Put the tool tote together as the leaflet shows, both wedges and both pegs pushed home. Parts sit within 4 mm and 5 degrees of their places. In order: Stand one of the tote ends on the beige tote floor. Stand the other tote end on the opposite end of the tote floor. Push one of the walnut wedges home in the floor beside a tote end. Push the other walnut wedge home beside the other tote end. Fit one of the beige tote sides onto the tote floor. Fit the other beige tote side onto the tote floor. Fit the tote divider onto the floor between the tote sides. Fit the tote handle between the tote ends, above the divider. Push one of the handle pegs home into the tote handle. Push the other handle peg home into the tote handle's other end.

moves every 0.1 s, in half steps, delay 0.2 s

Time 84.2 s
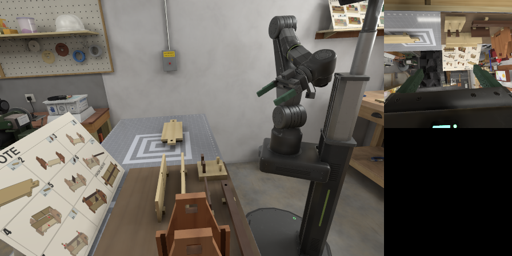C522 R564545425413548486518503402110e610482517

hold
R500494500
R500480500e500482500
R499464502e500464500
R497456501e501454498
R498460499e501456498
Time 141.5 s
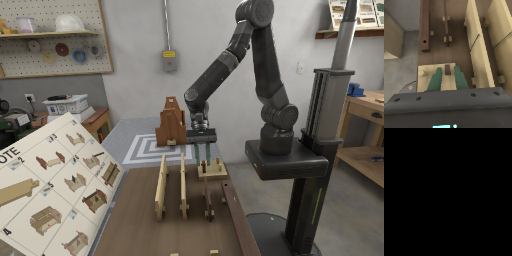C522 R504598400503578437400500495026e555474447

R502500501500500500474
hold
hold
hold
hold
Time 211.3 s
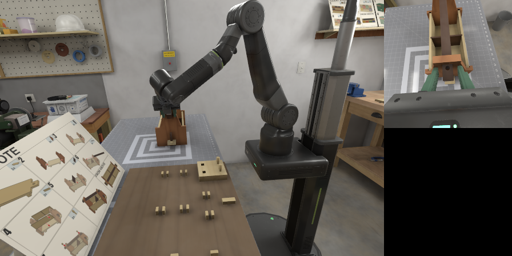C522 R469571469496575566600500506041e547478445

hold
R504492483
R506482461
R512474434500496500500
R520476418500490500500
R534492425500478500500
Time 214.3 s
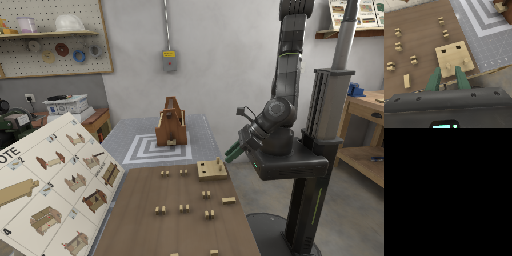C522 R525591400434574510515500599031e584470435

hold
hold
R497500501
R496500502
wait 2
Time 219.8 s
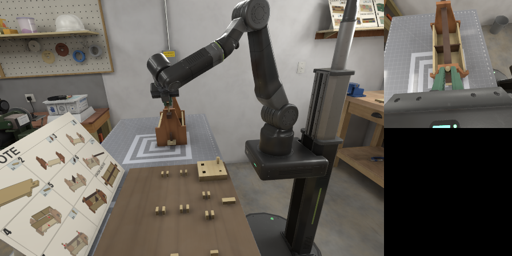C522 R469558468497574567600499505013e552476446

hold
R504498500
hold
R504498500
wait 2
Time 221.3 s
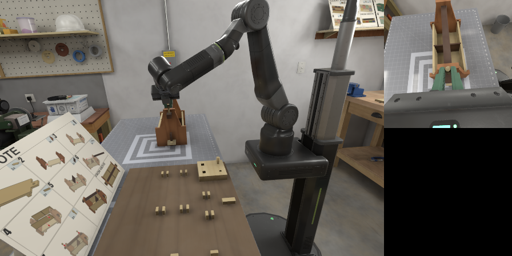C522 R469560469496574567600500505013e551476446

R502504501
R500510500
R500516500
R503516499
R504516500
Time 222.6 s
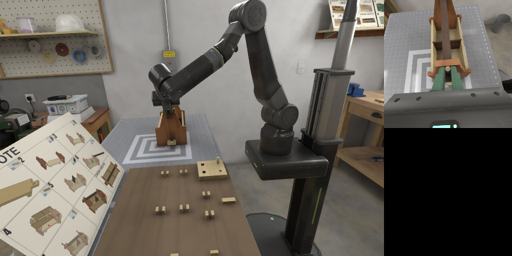C522 R469566469497574567600500505013e548477445

hold
hold
hold
hold
hold
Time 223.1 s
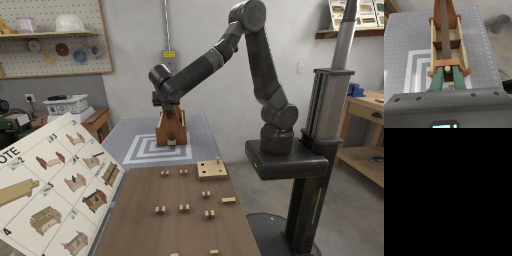C522 R469567469497574567600500505033e548477445

hold
hold
R503488485
R506480466500498500500
R519482445497490501500
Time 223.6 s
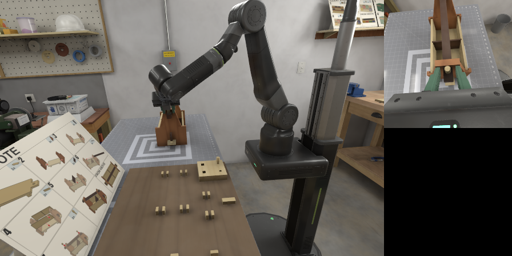C522 R469566468497574567600500505033e549477445

R534492436497480501500
R545506441498470499500
R550522452498466499500
R552530457497464501500
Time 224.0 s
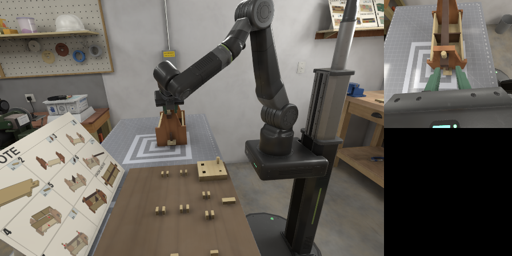C522 R475564455487575565598500519033e557474442

R553530455497464501500
R554530454497462498500
R554530454497462498500
R553530455497464498500
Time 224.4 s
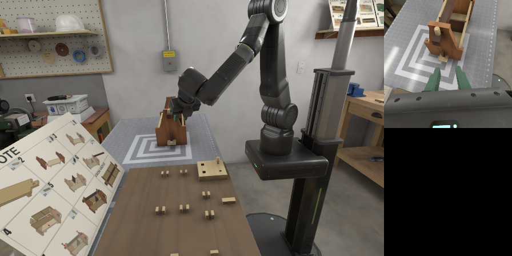C522 R486571445471576559589500545033e567471443

R551530454497464498500
R551530454498464499500
R554530454498464499500
R554530454497464498500
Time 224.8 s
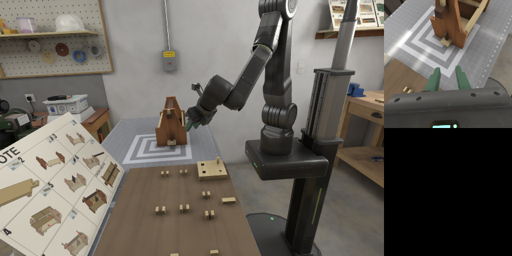C522 R497577435457576548574500568033e575469444

R554530454497462498500
R552530453498462496500
R552532453498464496500
R552532453498464496500
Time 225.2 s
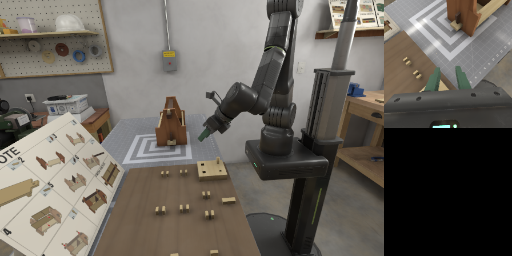C522 R507583426447577535555500583033e580468444

R551530454498466499500
R540522464498472499500
R527516477499480497500
R514508490
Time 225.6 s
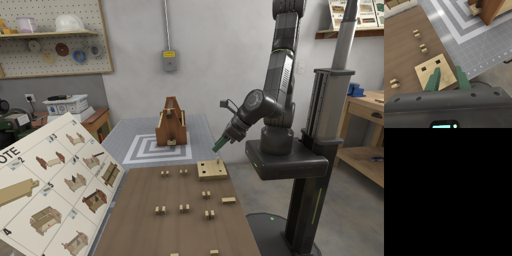C522 R519590415441578519530500595033e583468442

R505502496498498499500
hold
hold
hold
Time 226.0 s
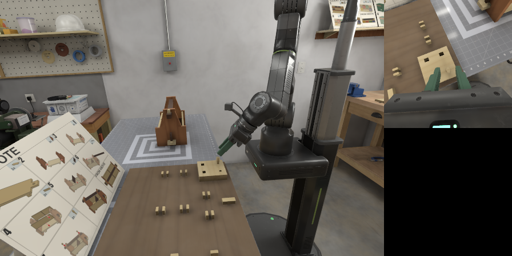C522 R521591413441579516526500597033e584468442

R499500502
R496504502
R491512503
R485522505
R480532506
R482532505
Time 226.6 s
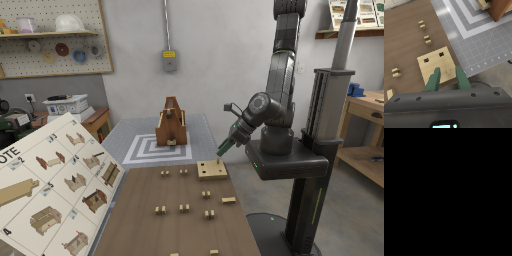C522 R520592414441579516526500596033e582468441

R492526505
R501516503
R502506501
hold
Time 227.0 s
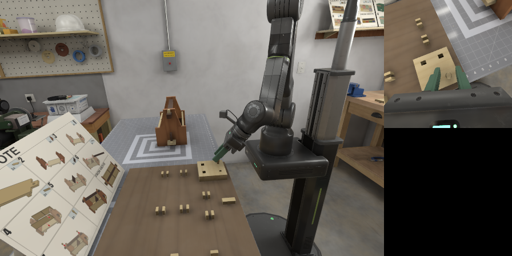C522 R516599414441579516526500596033e576471435

hold
R501500503500500500467
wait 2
R500498500
hold
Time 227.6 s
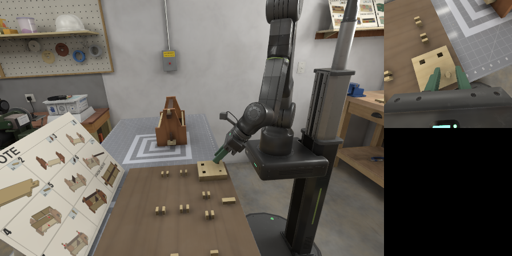C522 R517600414441579516526500596033e575471434

hold
hold
hold
hold
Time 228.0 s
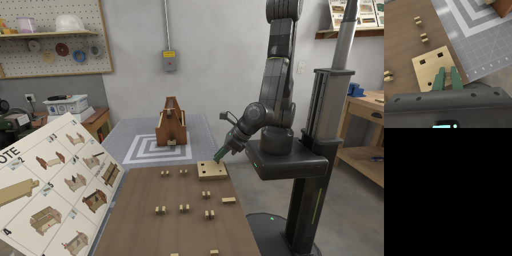C522 R517599414441579516526500596012e575471434

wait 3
R498500503
hold
hold
R499480502
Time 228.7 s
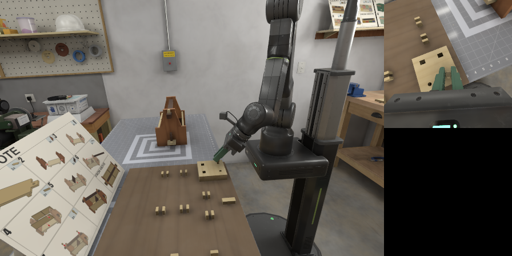C522 R516599414441579516526500596012e575471434

R497456505
R489430517499506502500
R479416536500512500500
R468420558500518500500
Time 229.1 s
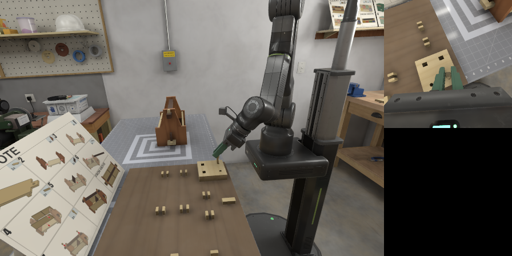C522 R515591416441579517528500596012e581468442

R456432576502524501500
R448438583502528501500
R448440583502528501500
R450440584502528501500
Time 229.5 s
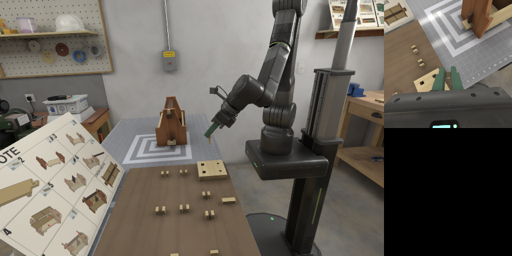C522 R507576430445579525542501591012e589466456

R450440584502528501500
R449442586502528501500
R451444587502528501500
R453450591502528501500
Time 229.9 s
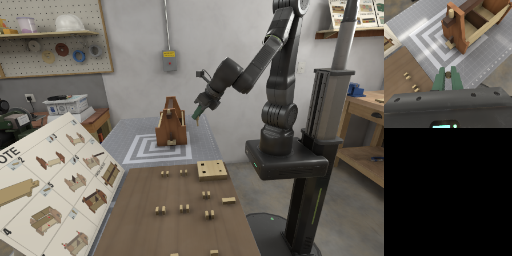C522 R496563448451579536559501580012e592466461

R454458597502530501500
R457468603503530502500
R460476605503530502500
R464486608502528501500
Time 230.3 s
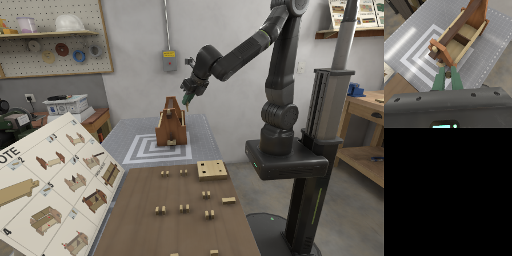C522 R488555465458579544573501568012e590466461

R467492610503528499500
R469496611503528499500
R469498611502528501500
R469498611502528501500
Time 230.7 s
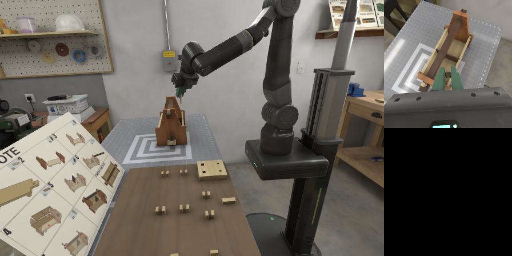C522 R480552488468579552585500552012e583466460

R469498611502528501500
R469498611502528501500
R472498610503528499500
R472498610503528499500
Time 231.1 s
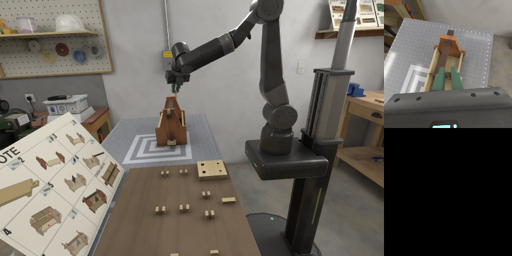C522 R474551511479579557594501534012e570468462

R471500607502528501500
R471506603502526501500
R475512594503524499500
R486528558
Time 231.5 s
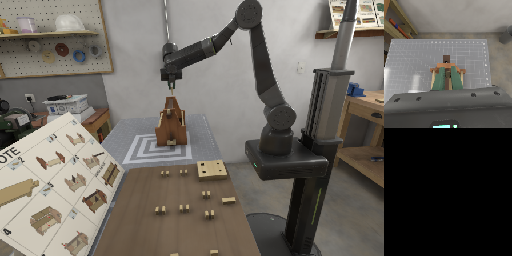C522 R467551534491579560599500514012e556473469

R496538521502506501500
R503524499
hold
hold
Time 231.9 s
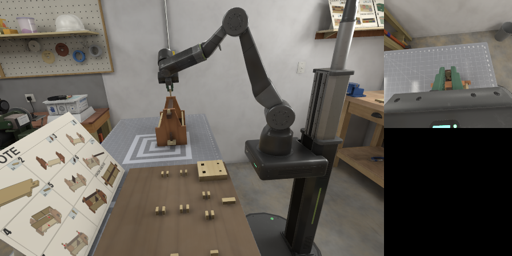C522 R464557544497579562600500505012e545478475

R501500498
hold
hold
R504498498
R505498496
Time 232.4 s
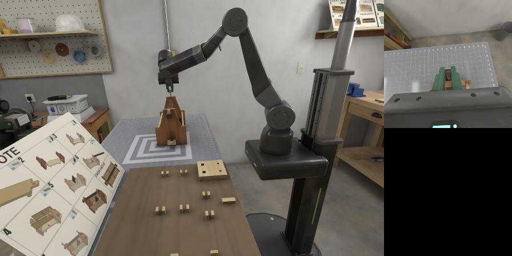C522 R464558544497579562600500505012e545478475

hold
hold
hold
R502502497502500501500
